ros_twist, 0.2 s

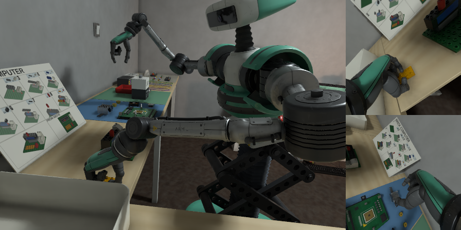R 560 -306 286, -1 0 -100, 91 42 -1, 25, tips 15 19 124, 15 74 125, 6 44 74, -10 40 66, -21 39 60. L 555 267 2, 3 -1 -100, -94 34 -4, 7, tips 18 -31 106, 18 -62 108, 6 -43 70, -10 -40 63, -21 -39 56. Base. Camera 464 778 379, -15 -94 -31, -99 14 6

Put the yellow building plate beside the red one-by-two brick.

right_twist: {linear: {x: 0.000, y: 0.000, z: 0.000}, angular: {x: 0.00, y: 0.00, z: 0.00}}
right_gripper: {position: 0.024}
right_thumb: {thumb_x: 0.000, thumb_y: 0.000, thumb_z: 0.000}
right_index: {index_x: 0.000, index_y: 0.000, index_z: 0.000}
right_middle: {middle_x: 0.000, middle_y: 0.000, middle_z: 0.000}
right_ring: {ring_x: 0.000, ring_y: 0.000, ring_z: 0.000}
right_little: {little_x: 0.000, little_y: 0.000, little_z: 0.000}
left_twist: {linear: {x: -0.010, y: -0.036, z: 0.100}, angular: {x: -0.01, y: -0.10, z: 0.04}}
left_gripper: {position: 0.000}
left_thumb: {thumb_x: 0.000, thumb_y: 0.000, thumb_z: 0.000}
left_index: {index_x: 0.000, index_y: 0.000, index_z: 0.000}
left_middle: {middle_x: 0.000, middle_y: 0.002, middle_z: -0.005}
left_ring: {ring_x: 0.000, ring_y: 0.000, ring_z: -0.005}
left_little: {little_x: 0.000, little_y: -0.005, little_z: -0.001}
cmd_vel: {linear: {x: 0.000, y: 0.000}, angular: {z: 0.00}}
